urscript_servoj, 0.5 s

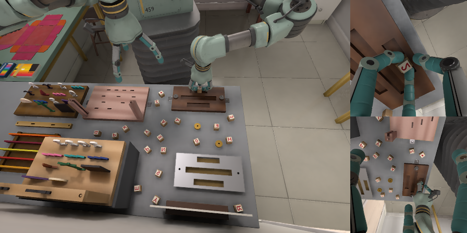R joints 106 33 -80 121 -111 123 88, 380 -120 280, 0 0 -100, -77 64 0, 142, tips 0 -82 147, 71 41 147, -71 41 147. L joints 83 32 -103 125 -126 97 -131, 339 118 35, -14 3 -99, -96 25 15, 19, tips 0 17 145, 16 -8 146, -16 -8 146. Torso joints 346. Base. Camera 812 -42 640, -49 3 -87, 18 98 -7
servoj([1.8455, 0.5834, -1.3904, 2.1061, -1.9459, 2.1434, 1.5300]) # right
rq_move(0) # right
set_thumb([0.000, -0.082, 0.147]) # right
set_index([0.071, 0.041, 0.147]) # right
set_middle([-0.071, 0.041, 0.147]) # right
servoj([1.4509, 0.5598, -1.7912, 2.1817, -2.1932, 1.6982, -2.2817]) # left
rq_move(221) # left
set_thumb([0.000, 0.017, 0.145]) # left
set_index([0.016, -0.008, 0.146]) # left
set_middle([-0.016, -0.008, 0.146]) # left
set_torso([0.346])
set_base([0.000, 0.000, 0.0000])

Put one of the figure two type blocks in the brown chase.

servoj([1.8457, 0.5831, -1.3899, 2.1072, -1.9457, 2.1437, 1.5313]) # right
servoj([1.4499, 0.5222, -1.7940, 2.0300, -2.0396, 1.7300, -2.4304]) # left
rq_move(247) # left
set_index([0.013, -0.007, 0.144]) # left
set_middle([-0.013, -0.007, 0.144]) # left
set_base([0.000, 0.000, 0.0002])
